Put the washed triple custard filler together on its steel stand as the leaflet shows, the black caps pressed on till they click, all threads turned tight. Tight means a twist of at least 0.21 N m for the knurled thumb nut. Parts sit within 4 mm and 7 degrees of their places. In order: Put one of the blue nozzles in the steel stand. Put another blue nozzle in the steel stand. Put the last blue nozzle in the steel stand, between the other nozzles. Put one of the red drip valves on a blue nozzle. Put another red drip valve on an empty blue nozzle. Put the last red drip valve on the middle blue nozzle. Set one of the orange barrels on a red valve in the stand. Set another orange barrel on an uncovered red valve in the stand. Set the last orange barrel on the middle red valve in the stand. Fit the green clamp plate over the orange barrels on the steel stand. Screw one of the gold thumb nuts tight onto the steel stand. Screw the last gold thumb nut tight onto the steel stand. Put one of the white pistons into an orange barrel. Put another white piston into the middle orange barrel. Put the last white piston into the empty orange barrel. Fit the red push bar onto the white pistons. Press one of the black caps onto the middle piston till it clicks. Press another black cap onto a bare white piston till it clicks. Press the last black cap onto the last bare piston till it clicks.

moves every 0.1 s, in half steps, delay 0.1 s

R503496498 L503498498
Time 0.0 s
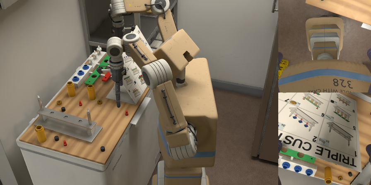C539 R464772684500600500496500400126t500426646i500574647e518704672 L468756567500600500504500600126t500575646i500426647e509700522

R503492498 L503492498e501492494
R502478496e497482499 L502478496e502472482
R502460496e497466499 L504462495e504454478
R502448496e495456496 L504450495e505448482
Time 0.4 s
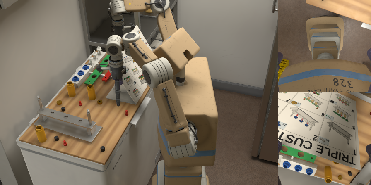C539 R464768684500600500496500400126t500426646i500574647e518700671 L468752567500600499504501600126t500575646i500426647e510694519

R503444498e494454494 L503444498e507448488
R502446499e494456494 L502446499e504452492
R502454499e496458501 L502454499e501452490
R502470496e498468508 L501472497e495458489
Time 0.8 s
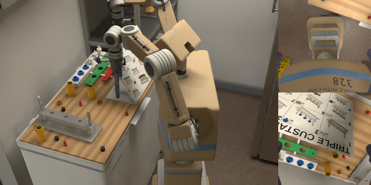C539 R464757684500600500496500400126t500426646i500574647e518690670 L468741567500600499504501600126t500575646i500426647e512684517

R502488496
L502496496
hold
hold
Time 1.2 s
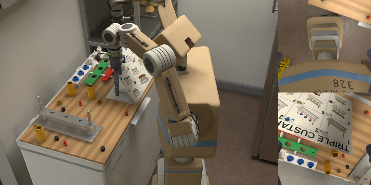C539 R464756684500600500496500400126t500426646i500574647e518688672 L468740567500600500504500600126t500575646i500426647e511681516

hold
B500500501
B498499506
B496497514
B494496523
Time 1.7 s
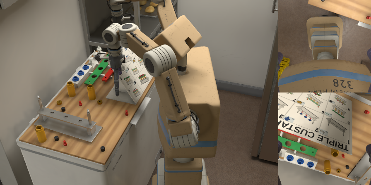C539 R463756683500600500497500400126t500426646i500574647e517688672 L469740566500600500503500600126t500575646i500426647e513681516

B492495531
B489493540
B487491547
B486490553
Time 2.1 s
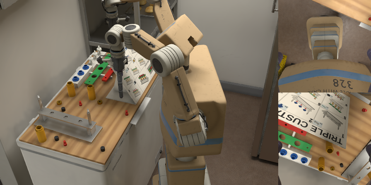C539 R455756677500600500507500400126t500426646i500574647e509688671 L472740562500600500493500600126t500575646i500426647e523681516

B484489561
B482488567
B481486572
B480485577
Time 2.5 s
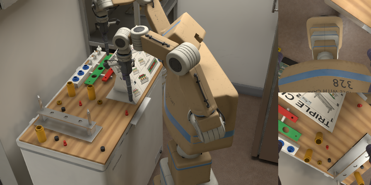C539 R443756665500600500525500403126t500426646i500574647e496688669 L480740555500600500475500597126t500575646i500426647e539681518

B479484581
B478484584
B477484586
B477483588
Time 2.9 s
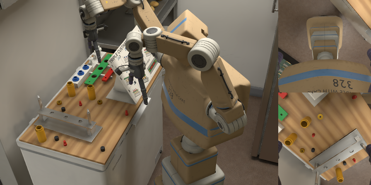C539 R430756647500600500547500412126t500426646i500574647e481688662 L492740548500600500453500588126t500575646i500426647e558681526

B477483588
B477483587
B478484584
B479485581
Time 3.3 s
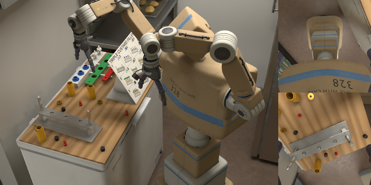C539 R422756624500600500567500426126t500426646i500574647e467688651 L507740544500600500433500574126t500575646i500426647e575681539

B479485580
B480486575
B482487570
B483488564
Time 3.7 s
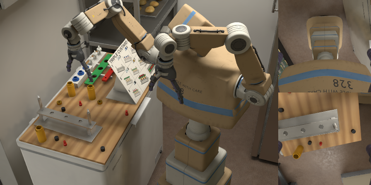C539 R419756602500600500582500443126t500426646i500574647e458688639 L520740543500600500418500557126t500575646i500426647e588681553

B484489558
B486490551
B489492543
B491494535
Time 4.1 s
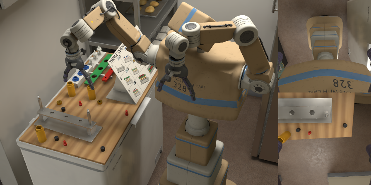C539 R421756587500600500590500457126t500426646i500574647e453688630 L530740544500600500410500543126t500575646i500426647e594681565

B493495527
B495497518
B497498509
hold
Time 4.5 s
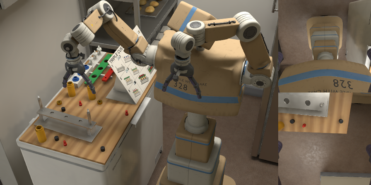C539 R422756580500600500593500463126t500426646i500574647e451688627 L534740545500600500407500537126t500575646i500426647e596681569

hold
hold
hold
hold
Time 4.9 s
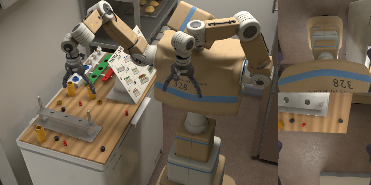C539 R422756580500600500593500464126t500426646i500574647e451688627 L534740545500600500407500536126t500575646i500426647e596681569

E497499
E478494
E449486
E421478
E409475
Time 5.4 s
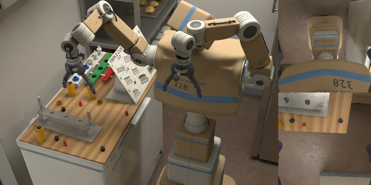C539 R422756580500600500593500463126t500426646i500574647e451688627 L534740545500600500407500536126t500575646i500426647e596681569

E421478
E449486
hold
hold
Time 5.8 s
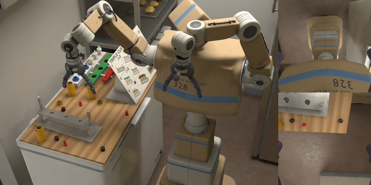C539 R422756580500600500593500463126t500426646i500574647e451688627 L534740545500600500407500536126t500575646i500426647e596681569

hold
hold
hold
hold
R500502518502494498500t500508500i500492500
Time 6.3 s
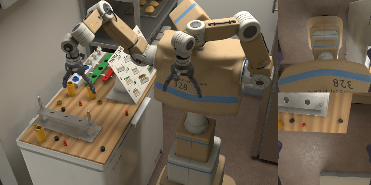C539 R422756580500600500593500463126t500426646i500574647e451688627 L534740545500600500407500536126t500575646i500426647e596681569

R494508536507488497500t500512500i500488500
R487516561511480496500t500511500i500489500
R480524582515472497500t500509499i500490499
R474528593517468497500t500506500i500489500e504498519
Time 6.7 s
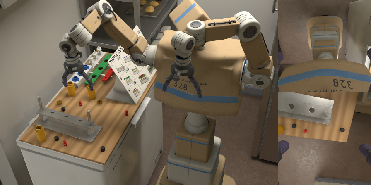C539 R419760591502600507597500477105t500439646i500560647e450689631 L534740545500600500407500536126t500575646i500426647e596681569

R472528592519468498500t500505500i500489500e506496511
R470528592521468498500t500506500i500488500e502498509
R466528591520468500500t500507500i500489500
R462528590520468502500t500507500i500489500
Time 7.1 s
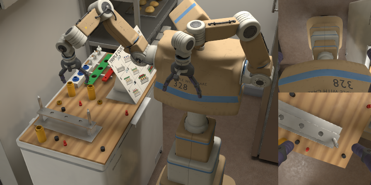C539 R412767611501598521600499500084t500446646i500547647e451689635 L534740545500600500407500536126t500575646i500426647e596681569

R460528590520468504500t500508500i500488500
R456530589520468504500t500508500i500488500
R452530588520466504500t500508500i500488500
R449528585519468506500t500508500i500495500
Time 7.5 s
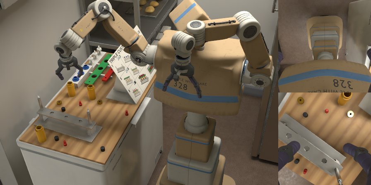C539 R402773630493594533597499523061t500456646i500534647e449691639 L534740546500600500407500536126t500575646i500426647e596681569

R447528583519468508500t500508500i500495500
R443530584518468510500t500512500i500498500e479524530
R442530580518468512500t500503499i500492498e479528532
R438528577516468512500t500514497i500477493
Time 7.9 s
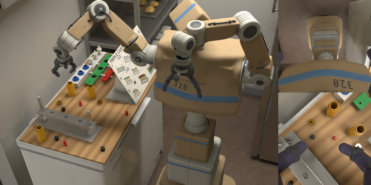C539 R389780647481589541590499544045t500467646i500529647e445695645 L534740545500600500407500536126t500575646i500426647e596681569

R439526573516470512500t500504499i500495499
R453520557512476511500t500515497i500486496
R467512538509484508500t500497502i500513504
R484502519i500512503
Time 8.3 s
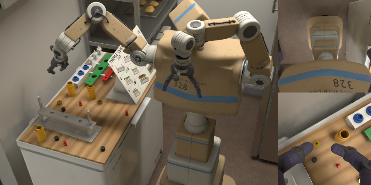C539 R379785659469584544581499559022t500477644i500516644e443699649 L534740546500600500407500536126t500575646i500426647e596681569

R496498507t500493502
R502496500500498502500
Ri500502500
hold
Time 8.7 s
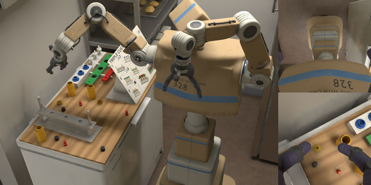C539 R378785660467584544580500560042t500471646i500529647e443699650 L534740545500600500407500536126t500575646i500426647e596681569

hold
hold
R504496501
R506494501
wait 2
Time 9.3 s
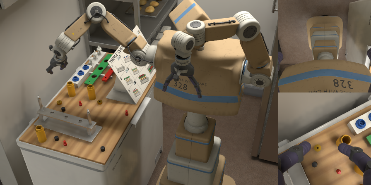C539 R378785660467584544580500560042t500471646i500529647e443699650 L534740545500600500407500536126t500575646i500426647e596681569

hold
R503506515500498500500t500502499i500496499
R503518531500496500500t500507499i500490498
R505532554500492502500t500503499i500496499
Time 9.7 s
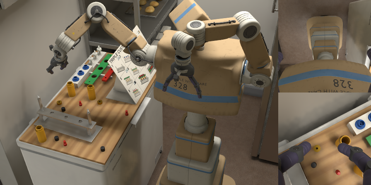C539 R378787662467584543579500561036t500473645i500526646e443700652 L534740545500600500407500536126t500575646i500426647e596681569

R507544571500488502500t500499501i500502501
R511552580500486500500t500497501i500505501
R515554581500486500500
R520556580500486502500
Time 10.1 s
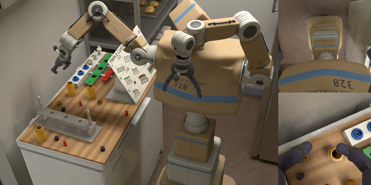C539 R379798678463584540573500568038t500472646i500527646e445704663 L534740546500600500407500536126t500575646i500426647e596681569

R526558579500486502500
R530556578500486500500
R535556575500486500500
R540556572500486502500
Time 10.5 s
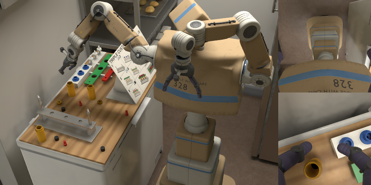C539 R384811694459584536566500575039t500472646i500527646e449709673 L534740545500600500407500536126t500575646i500426647e596681569

R541552566500488502500
R534542552500490500500
R523526534500494500500
R513512517
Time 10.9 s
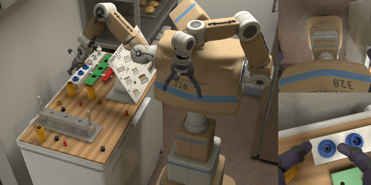C539 R391820705456584533561500580039t500472646i500528646e451713679 L534740546500600500407500536126t500575646i500426647e596681569

hold
R504496501
hold
R502498500
R500514500
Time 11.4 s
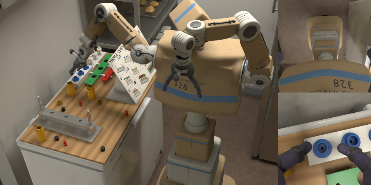C539 R391821705456584533560500580039t500472646i500528646e451713679 L534740545500600500407500536126t500575646i500426647e596681569

R500530498
R500538498
R500540498
R502534500
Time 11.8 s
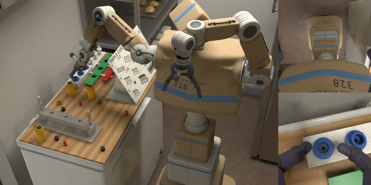C539 R391829705456584533561500580039t500472646i500528646e447719679 L534740546500600500407500536126t500575646i500426647e596681569

R502526498500498500500
R502512500
hold
hold
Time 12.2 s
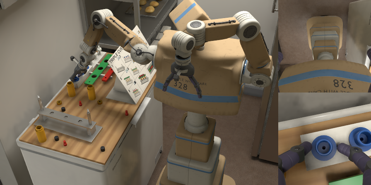C539 R390832705456584533560500580039t500472646i500527646e446722679 L534740545500600500407500536126t500575646i500426647e596681569

hold
R502492500t500505500i500496500
R502484500
Rt500505500i500496500
R504490501t500505500i500496500
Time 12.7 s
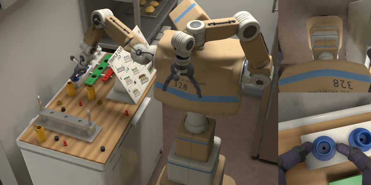C539 R390831705456584533560500580031t500477646i500524646e446721679 L534740546500600500407500536126t500575646i500426647e596681569

Rt500505500i500496500
Rt500505500i500496500
Rt500501500i500496500
Rt500499500i500496500
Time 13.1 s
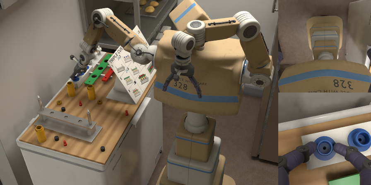C539 R390831705456584533560500580023t500481646i500521646e446721679 L534740545500600500407500536126t500575646i500426647e596681569

Rt500503499i500497499
Rt500509497i500492497
Rt500513495i500487495
Rt500513496i500486495
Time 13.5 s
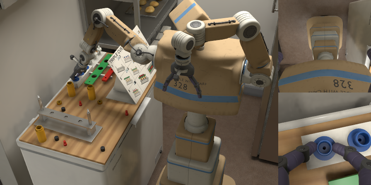C539 R390831705456584533560500580021t500482646i500519646e446721679 L534740546500600500407500536126t500575646i500426647e596681569

Ri500485495
Rt500511496
R504494501
R504480501e509492504
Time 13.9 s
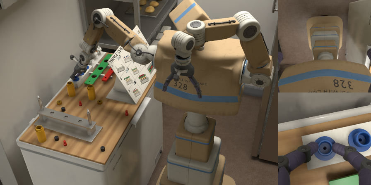C539 R390830705456584533560500580020t500483646i500519646e446720679 L534740545500600500407500536126t500575646i500426647e596681569

R504460501e518478504
R504436501e525460499
R500418498t500505499i500493498e530446492
R495410485500496500500t500504500i500495499e530444486
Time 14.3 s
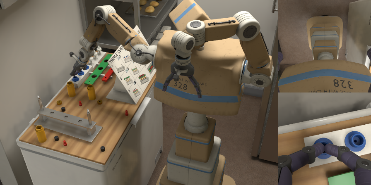C539 R391821705456584533560500580000t500492642i500506642e452712679 L534740546500600500407500536126t500575646i500426647e596681569

R493426476500494500500t500497504i500504505
R496460483t500498503i500503504
R499488496500498500500t500500502i500501503
Rt500504501i500497501
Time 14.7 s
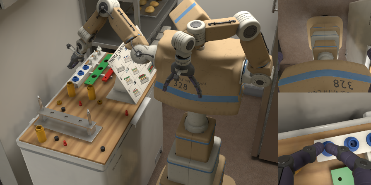C539 R389809701455584532558500582002t500491646i500509646e455706677 L534740545500600500407500536126t500575646i500426647e596681569

Rt500504500i500495500
Rt500502499i500495498
R504498501t500503498i500493497
R505512505500502500500t500497499i500501498
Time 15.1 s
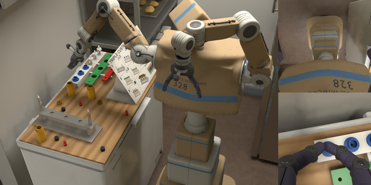C539 R389810702455584532557500582000t500493646i500507647e455706677 L534740546500600500407500536126t500575646i500426647e596681569

R506526510t500486500i500513500
R506536511500504500500t500480500i500520500
R506538511i500519501
R508534512500504502500
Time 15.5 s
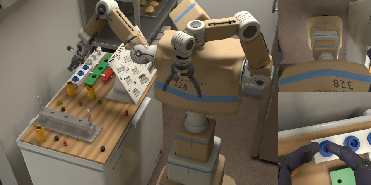C539 R390816703456584533559500581025t500478646i500519646e452711678 L534740546500600500407500536126t500575646i500426647e596681569

R508528510t500497500
R507514506
hold
hold
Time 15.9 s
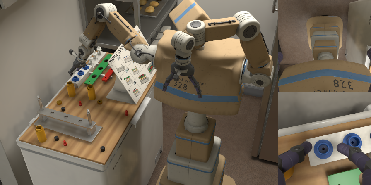C539 R391821705456584533560500580038t500472646i500527647e451714679 L534740546500600500407500536126t500575646i500426647e596681569

R502496500
hold
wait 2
R502514500t500498500i500502500
R500532500
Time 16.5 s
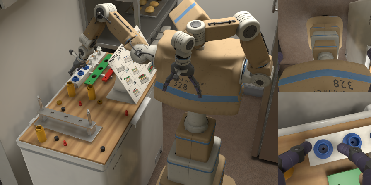C539 R391822705456584533560500580039t500472646i500527647e450715679 L534740545500600500407500536126t500575646i500426647e596681569

R500540498
R500538500
R502532500
R504526499
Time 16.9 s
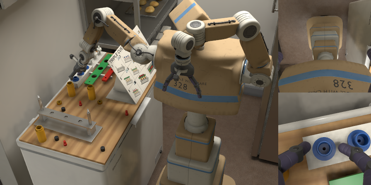C539 R390831705456584533560500580042t500470646i500529647e446721679 L534740546500600500407500536126t500575646i500426647e596681569

R504512499
hold
hold
hold
R502494498t500504500i500496500
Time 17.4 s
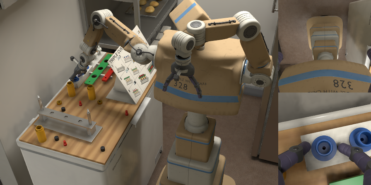C539 R390832705456583533560500580042t500470646i500529646e445722679 L534740545500600500407500536126t500575646i500426647e596681569

R502488498
R502488500t500505500i500495500
Rt500504500i500495500
Rt500504500i500496500
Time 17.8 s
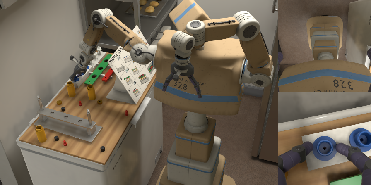C539 R390831705456584533560500580032t500476646i500524646e446721679 L534740546500600500407500536126t500575646i500426647e596681569

Rt500504500i500496500
Rt500504500i500496500
Rt500504500i500496500
Rt500504500i500496500
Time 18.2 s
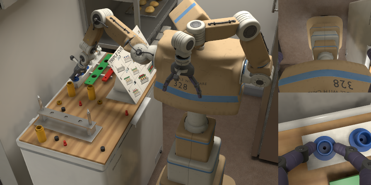C539 R390831705456584533560500580023t500481646i500520647e446721679 L534740546500600500407500536126t500575646i500426647e596681569

Rt500502499i500497499
Rt500505498i500491497
Rt500509496i500485494
Rt500510496i500484494
Rt500511496
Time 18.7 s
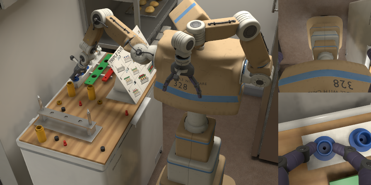C539 R390831705456584533560500580020t500481645i500518646e446721679 L534740546500600500407500536126t500575646i500426647e596681569

R502492500e503502505
R502478500t500510497e509490504
R504460501e516476501
R502438500e521462496
